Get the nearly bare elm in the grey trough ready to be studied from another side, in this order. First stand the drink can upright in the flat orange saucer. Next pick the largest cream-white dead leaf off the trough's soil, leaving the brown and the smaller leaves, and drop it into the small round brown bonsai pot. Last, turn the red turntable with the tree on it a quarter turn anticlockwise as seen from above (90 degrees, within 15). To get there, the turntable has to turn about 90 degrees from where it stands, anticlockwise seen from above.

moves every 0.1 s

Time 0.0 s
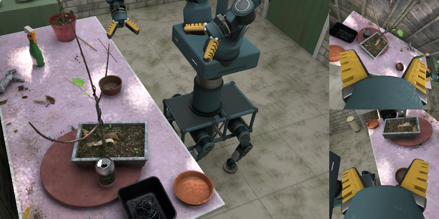C544 R457700579525554419404503473087e484605649 L527654488418549470450464579087e605592568

hold
L498503498
L494507495500500498500
L488514490499501496500
L481522484499501494500
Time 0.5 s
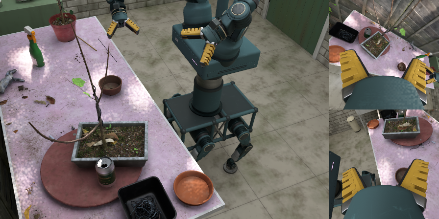C544 R457700579524554419404503473087e484605649 L524658485420552471449466579087e603591563

L475529479499502493500
L472533475499502492500
L472534474499501491500
L471534475498502491500
L470535475498502492500
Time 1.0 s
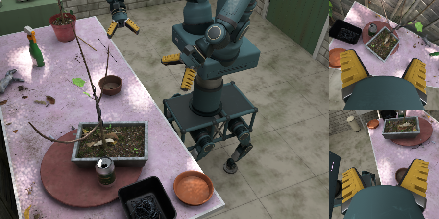C544 R457700579524554419404503473087e484605649 L508676472428564473448476582087e588592538

L471534475498501492500
L472534475498501491500
L471534474498502491500
L471534474498502491500
L470534474499502491500
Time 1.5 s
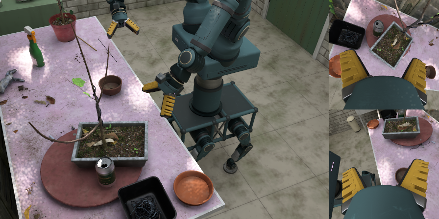C544 R457700579524554419404503473087e484605649 L493695458438574473448487584087e568601518

L471533474499501492500
L470534474498501492500
L471535474498501492500
L471533476498501492500
L471531477498501494500
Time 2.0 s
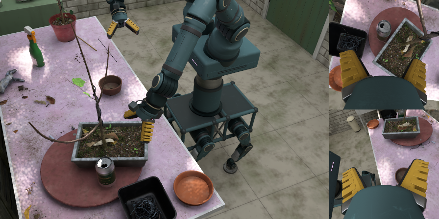C544 R457700579524554419404503473087e484605649 L477714444449582473449497586087e542616508

L470531478499501495500
L472529479499500496500
L473527482499500498500
L478521486
L486514490
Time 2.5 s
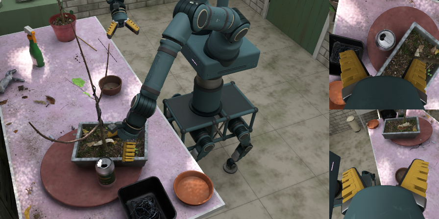C544 R457700579524554419404503473087e484605649 L463728435453584473450500587087e524635505

L493507494
L498502498
hold
hold
L499501500
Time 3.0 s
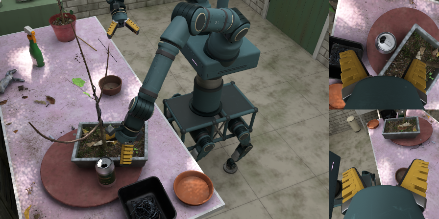C544 R457700579524554419404503473087e484605649 L462729434453584473450500586087e522637504

L497504498
L494508497
L489514495
L486519493
L486521492
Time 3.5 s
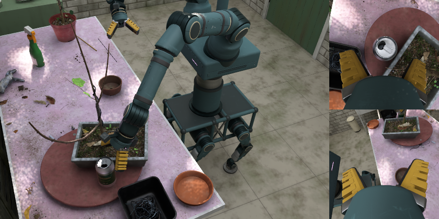C544 R457700579524554419404503473087e484605649 L456736432453584473450500586087e519645503

L487520493
L489514495
L492510496
L496505498
hold
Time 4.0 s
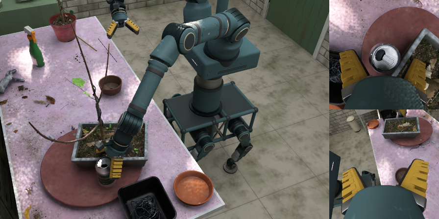C544 R457700579524554419404503473087e484605649 L452742430453584473450500586087e515655502

hold
L501500500500500500467
L500500500
hold
hold
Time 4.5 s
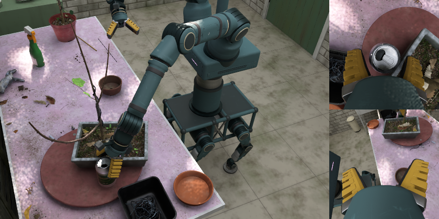C544 R457700579525554419404503473087e484605649 L452742430453584473450500586065e515655502

hold
hold
L501499499
L503494498500500500494
L507487496
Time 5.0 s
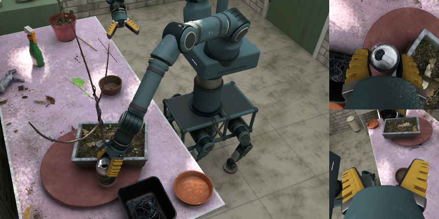C544 R457700579525554419404503473087e484605649 L453740429453584473450500586058e515654502

L512476494
L517467492
L519462491
L519464491
L514473493
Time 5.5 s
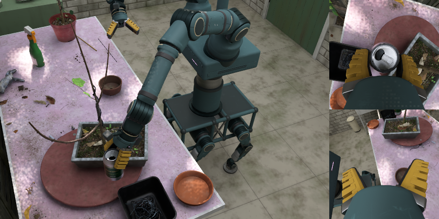C544 R457700579525554419404503473087e484605649 L462723425453584472450500586058e522642502

L509484496
L503492498
hold
L500499500
hold
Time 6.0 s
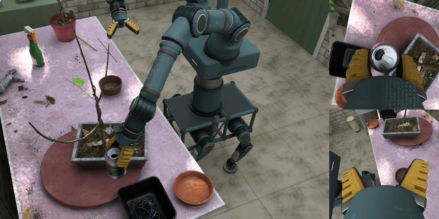C544 R457700579525554419404503473087e484605649 L464720424453584473450500586058e523639502

L501500500
L506500500500499500500
L513500500500496500500
L526499500500492500500
L537498500500489500500
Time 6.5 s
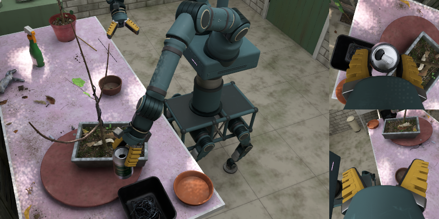C544 R457700579525554419404503473087e484605649 L472720424455584469443500582058e526635503

L545499500500486500500
L550500500500484500500
L552499501501484499500
L551499501501484499500
L552499500500484500500
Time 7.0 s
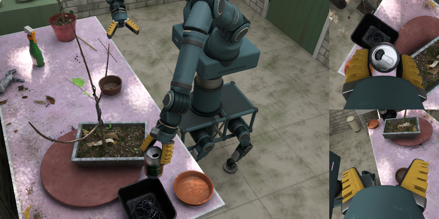C544 R457700579525554419404503473087e484605649 L499719424466584457421500562058e537623504

L552500500500484500500
L550502500500485500500
L550506500500485499500
L544515500500487500500
L538525500500489500500
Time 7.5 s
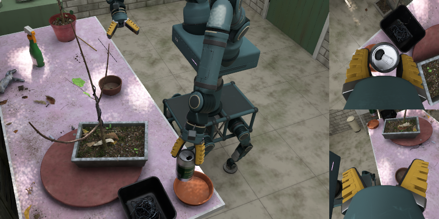C544 R457700579525554419404503473087e484605649 L525724425479584449408500538058e551618502

L526534500501493500500
L514538500500497500500e530525474
L507539500e525529475
L505537500
L503528500
